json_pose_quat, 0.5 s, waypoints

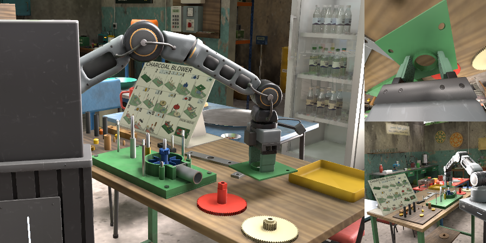R -21 -576 79, 0 0 -100, -100 -8 0, 53. Base. Camera -1087 -109 474, 95 -22 -24, -22 -97 1
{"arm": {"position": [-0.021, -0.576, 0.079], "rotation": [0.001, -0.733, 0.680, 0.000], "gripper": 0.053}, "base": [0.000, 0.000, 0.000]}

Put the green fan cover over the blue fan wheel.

{"arm": {"position": [0.032, -0.489, 0.137], "rotation": [0.004, -0.514, 0.858, 0.000], "gripper": 0.043}}
